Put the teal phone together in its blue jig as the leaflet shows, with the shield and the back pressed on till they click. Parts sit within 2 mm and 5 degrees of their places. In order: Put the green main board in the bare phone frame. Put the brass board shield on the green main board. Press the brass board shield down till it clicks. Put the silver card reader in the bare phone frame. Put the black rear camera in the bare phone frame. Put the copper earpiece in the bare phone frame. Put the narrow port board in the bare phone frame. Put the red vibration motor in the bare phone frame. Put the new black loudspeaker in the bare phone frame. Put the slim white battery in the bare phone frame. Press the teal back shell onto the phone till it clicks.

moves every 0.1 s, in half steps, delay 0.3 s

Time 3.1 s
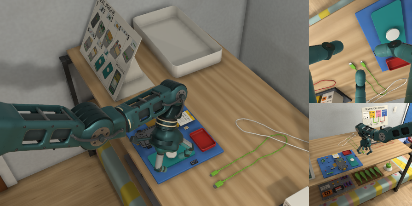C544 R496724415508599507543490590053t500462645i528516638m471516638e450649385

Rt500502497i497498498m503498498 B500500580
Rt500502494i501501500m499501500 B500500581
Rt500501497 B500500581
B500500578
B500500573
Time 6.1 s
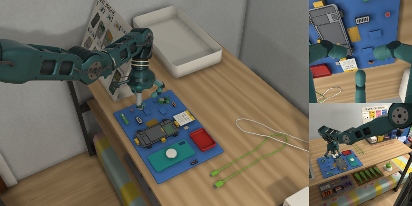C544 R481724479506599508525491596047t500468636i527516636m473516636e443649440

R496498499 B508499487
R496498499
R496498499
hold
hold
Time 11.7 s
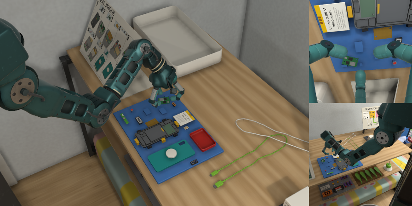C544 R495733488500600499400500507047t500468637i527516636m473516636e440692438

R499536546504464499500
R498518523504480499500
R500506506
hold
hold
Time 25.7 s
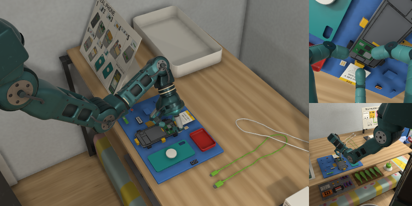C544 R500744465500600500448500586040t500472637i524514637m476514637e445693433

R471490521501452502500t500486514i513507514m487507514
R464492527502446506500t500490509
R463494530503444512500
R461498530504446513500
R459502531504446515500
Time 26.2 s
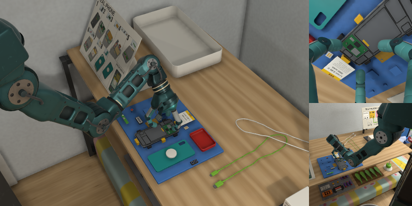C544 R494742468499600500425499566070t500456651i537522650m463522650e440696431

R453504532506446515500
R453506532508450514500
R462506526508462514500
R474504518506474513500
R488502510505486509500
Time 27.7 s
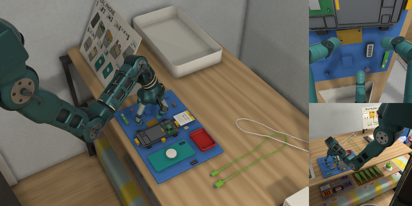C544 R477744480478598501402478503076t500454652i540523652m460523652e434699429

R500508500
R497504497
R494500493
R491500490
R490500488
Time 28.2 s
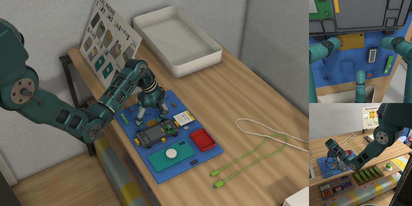C544 R477748480478598501402478503076t500454652i540523652m460523652e433699428

R490500488
R491500490
R493500492
R496500495
R498496499
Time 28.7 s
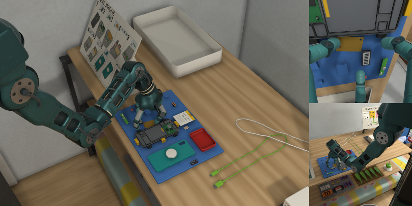C544 R475748477478598501402478503076t500454652i540523652m460523652e432701426

R501490502
R506484505504500493500
R510482505508502485500
R517486508515502473500
R522492510520502461500
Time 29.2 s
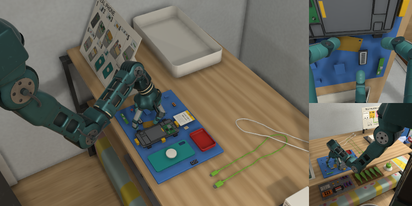C544 R474747477479598501402479503076t500454652i540523652m460523652e431702425

R520500511520502463500
R515504508516502470500
R508502506
R503502503503500495500
hold
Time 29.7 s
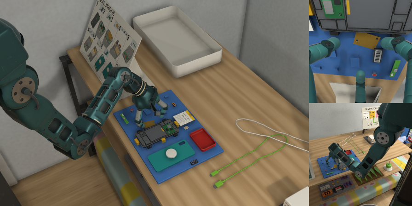C544 R480744480507598516400506503076t500454652i540523652m460523652e424705418

hold
R496504501500490500500
R494510502500482500500
R494514502500478500500
R495512504500478500500
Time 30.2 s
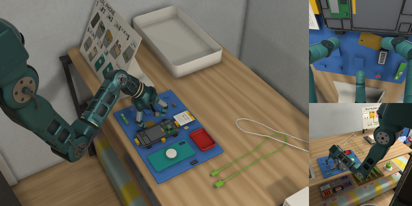C544 R481745480511598519401511503076t500454652i540523652m460523652e422706416

R494510502500486500500
R498506501
R502504501
R505502503
R508502506
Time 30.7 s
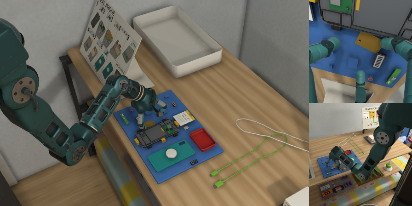C544 R479748481508598520401511487076t500454652i539523652m460523652e421707414

R511502509i501500501
R510502512
R508502514
R506504515
R504504515
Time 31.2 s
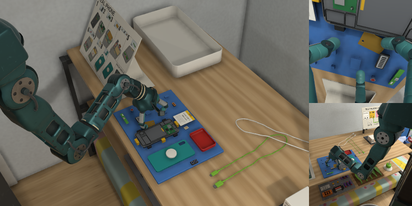C544 R480748482508598520401510487077t500454652i541524652m460523652e422707415

R501504516i497498500
R497504518i496498500
R494504516i495497500
R492504515
R492502515
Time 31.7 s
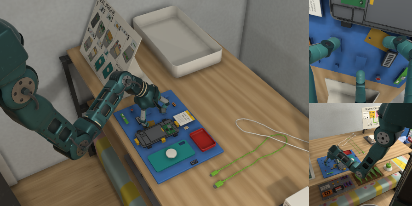C544 R481748486508598519401510487078t500454652i543525652m460523652e424706418

R492502515
R494502514
R495502512
hold
R499500502i501501500
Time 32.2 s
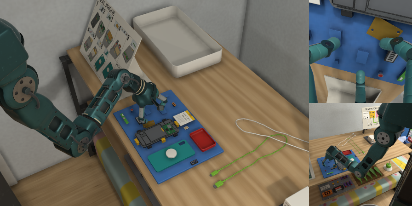C544 R480748489508598520401511487075t500454652i538522652m460523652e424705420

R500494500i502501500
R499490498
R499482498502496499500
R500478500500492500500
R500486500
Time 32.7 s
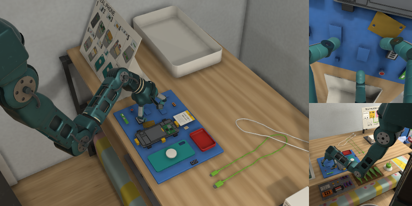C544 R479747490508598520401511487075t500454652i539523652m460523652e424705421

hold
hold
R500498485500504500500
R500494471500508500500
R498498459500514500500
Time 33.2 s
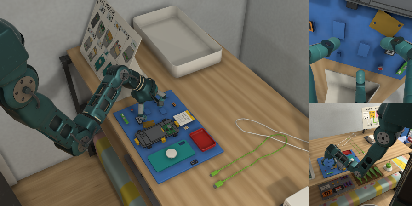C544 R479744490507598520402511483076t500454652i540523652m460523652e424705421

R499504454500516500500
R501512466500512500500
R502516485500506500500
R501516498
R500514500
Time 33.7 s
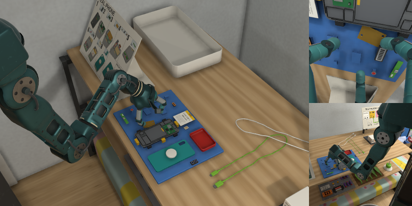C544 R479744481509598520401511493076t500454652i540523652m460523652e422707416

R500512500
R500508500
hold
hold
Ri501501500
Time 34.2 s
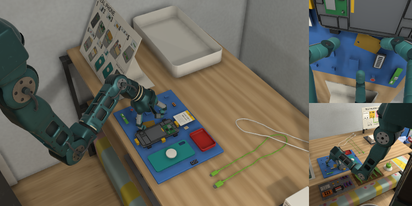C544 R479748480510598520401511495076t500454652i540523652m460523652e421707414

hold
Ri502501500
R497500503502490499500
R492500507504478499500
R490498509504470499500
R493498510504470499500
R495500510504478499500
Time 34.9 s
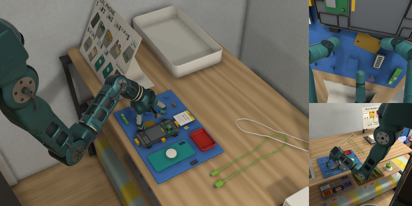C544 R478748481509597521401511490076t500454652i540523652m460523652e421707414

R496500509502486499500
R496500509i499500500
R500500508
R503500503500506500500
R508500498500512500500
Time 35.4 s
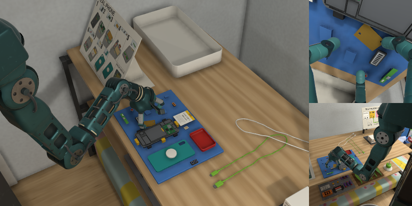C544 R477748483505597524405512470077t500454652i541524652m460523652e420708411

R513500494500522500500
R515500494500528500500
R512500497502518499500
R504500499
hold
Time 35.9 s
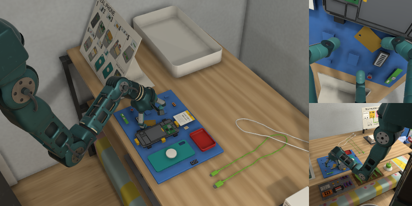C544 R479748483508597523402512482076t500454652i541523652m460523652e421707413

hold
R508500500498516501500
R516500499498532501500
R520500503500536500500
R518500503500536500500
R514500504500534500500
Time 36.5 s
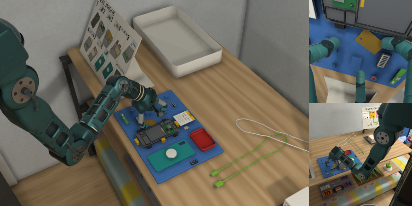C544 R480748483510597523401512491076t500454652i540523652m460523652e421707414

R510500505499528498500
R504500507499524498500
R500500508500520500500
R499500511500512500500
R497500511500506500500
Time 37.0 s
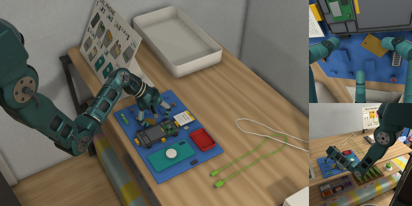C544 R485748484517597518403512523076t500454652i540523652m460523652e424705421

R495500510
R496500509
R498500507
hold
R500496500
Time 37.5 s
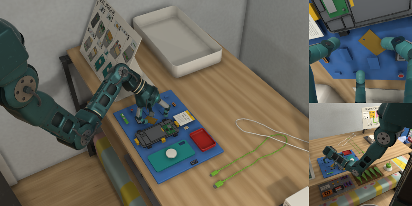C544 R484748486519597517406512533076t500454652i540523652m460523652e425703425

R499490498
R498482501500492500500
R497480503500486500500
R499486502500490500500
hold
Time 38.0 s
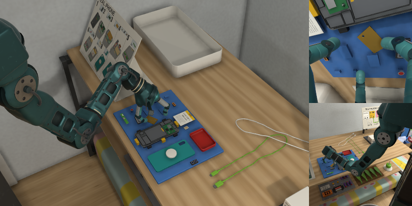C544 R484747487519597517406512533076t500454652i540523652m460523652e425703426

R500500500
hold
Rt500503500i498499500m502499500
R498498499498494501500t500508493i493496492m507496492
R495496497495486504500t500511488i490494487m510494487
R495496497491478505500t500512485i489494485m511494485
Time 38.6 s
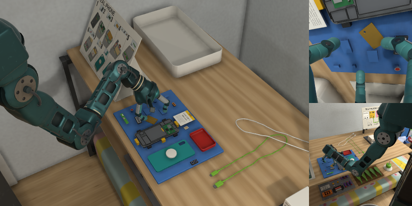C544 R483744487518597518404512527076t500454652i540523652m460523652e425703425

R493498496489470505500t500510491i493496493m506496493
R490502495487460506500t500506499i494497500m505497500
R488508493486454508500t500494506i499500499m500500499
R488512495486456508500t500496500i498499498m502499498
R490514495485458506500t500500496i500500497m500500497
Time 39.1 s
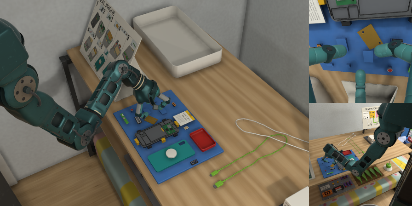C544 R482743487512598514401511511047t500468638i528516638m472516638e425703424

R490514495487464506500t500505495i499500499m501499499
R493512496491472505500t500505497i493496496m507496496
R495510497495482504500t500510496i485491491m515491491
R495506497497488503500t500501499i501500500m499500500
R498502499m495503503
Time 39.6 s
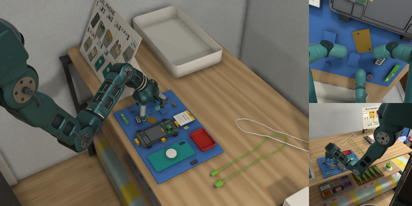C544 R479747485502600503405503470044t500469637i525515637m474515637e426703423

Rt500496502
hold
hold
R500516500
R500530500
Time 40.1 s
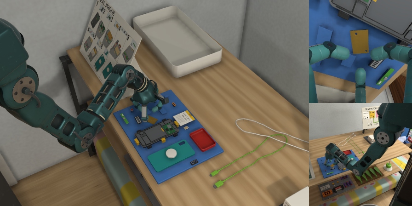C544 R478748484500600500408500461039t500472636i524514636m476514636e427704423

R500532500
R500524500
R500516500
R500510500
hold
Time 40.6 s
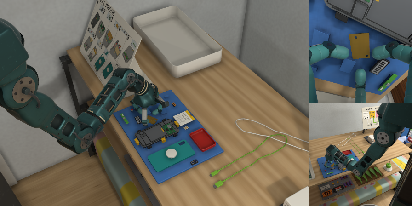C544 R478753484500600500408500461041t500471637i525514636m475514636e426704422

hold
Rt500505500i498499500m502499500
Rt500507500i496498500m504498500
hold
Ri496498500m504498500
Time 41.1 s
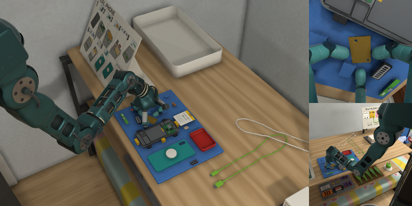C544 R478755484500600501408500461041t500471636i525514636m475514636e426704422

Rt500498500i500500499m504498500
Ri500500499m504498500
Rm504498500
Rt500499500m504498500
Rm504498500
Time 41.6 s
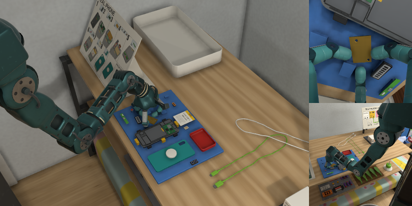C544 R478755484500600500408500461033t500475637i523514636m480511636e426704422

Rm504498500
Rm504498500
Rm504498500
Rm504498500
Rm504498500
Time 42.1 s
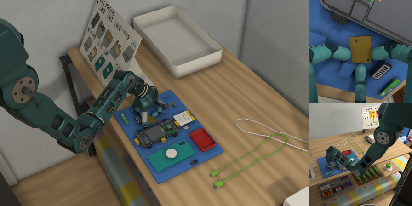C544 R478755484500600500408500461030t500474636i523514636m485508636e426704422

Rm504498501
Rm504498501
Rm504498500
Rm505497500
Ri500500501
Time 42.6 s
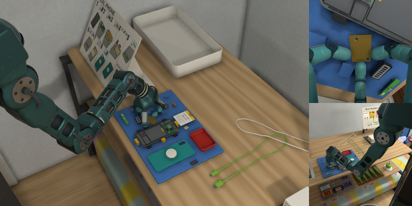C544 R478755484500600500408500461026t500474636i523514636m490506636e426704422

Rt500503500i499499500m501499499
Rt500506498i495497498m503498497
hold
hold
R500498500
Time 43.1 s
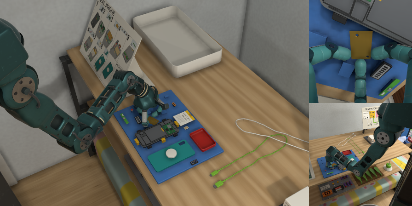C544 R478755484500600500408500461022t500475636i523513636m494503636e426704422

R501494498
R502488499t500505498m502499498
R500482500t500504499i496498498m501499499
R502472499500502500500
R510466493500506500500t500504498
R534472475500522500500
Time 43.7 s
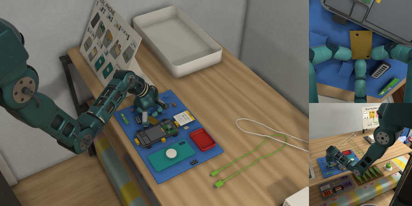C544 R478754484500600500408500461022t500475637i523514636m494503635e426704422

R559484458498538501500
R570490448498548501500
R568496449500546500500
R549510461500534500500
R527518478499520498500
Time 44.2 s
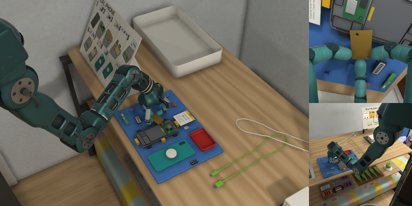C544 R485747479500600500403500476022t500476637i523514636m494503635e429703423

R510516491
R502510499500502500500
R500504500m501500500
hold
hold
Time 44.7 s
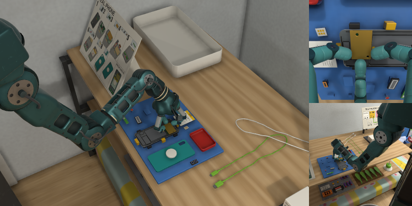C544 R496749471500600500400500503022t500476637i523514636m494503635e434701423

R498502507
R496502514499502498500
R497502511
R499502504
R500502500
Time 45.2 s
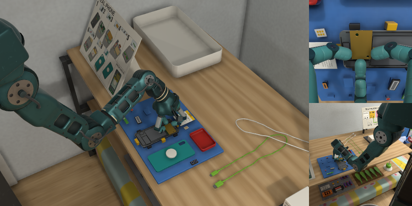C544 R496750471499600500400499503022t500476637i523514636m494503636e434701423

R500502500
hold
R500502500
Rt500505497i495498498m501500499
Ri495498498m502500499
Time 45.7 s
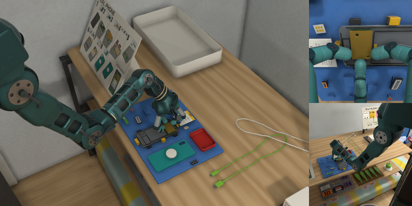C544 R496751472500600500400500504022t500476637i524514636m494503636e434701424

Rt500503498i496499499m501500500
Rt500501499i498499499
Rt500499500i501500500m499500500
Rt500498500i501501500m499501500
Rt500497500i502501500m498501500
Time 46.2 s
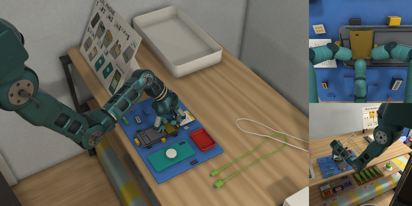C544 R496751472500600500400500504022t500476637i524514637m494503636e434701424

Rt500495500i505503501m492505500
Rt500494500i507504505m484509500
Rt500497500i505503503m483510500
Ri501501501
R503500495t500501500i498499497
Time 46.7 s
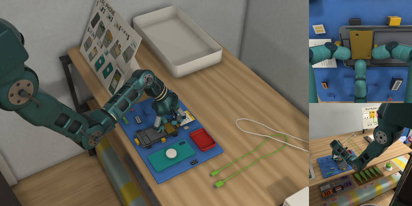C544 R496751472500600500400500504027t500473637i526515637m492505636e434701424

R504500491i497498497
R506500486i496498498
R508502483500498500500i497498499
R506502486
R504500491
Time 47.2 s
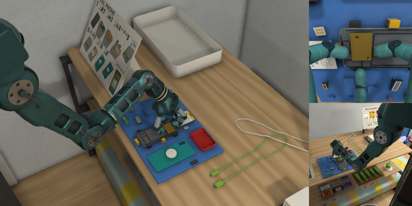C544 R496751471500600500400500504044t500470637i528516638m475514636e434701423

hold
R499500498
hold
hold
Rt500503500i497498500m502499501
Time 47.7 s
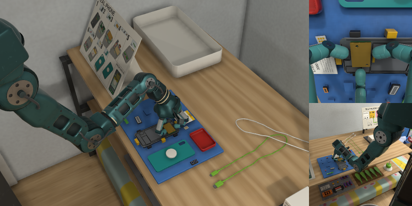C544 R498751468500600500400500503042t500470637i526515637m475514636e434702422

Rt500505500i495497500m504498501
Rt500505500
Rt500504500i495497500m505497500
Rt500503500i495497500m505497500
Rt500498499i499500499m505497499
Rt500500498i497498497m503498497
Rt500503497i495497496m504497496
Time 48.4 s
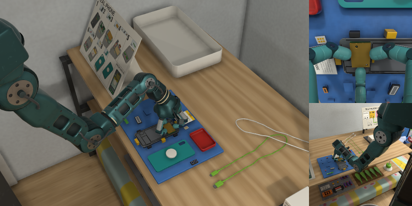C544 R498751468500600500400500503033t500475637i521512637m479512637e434702422

hold
Rt500502500i497498499m502499499
Rt500502499
Ri498498499
Ri497498499m502498499
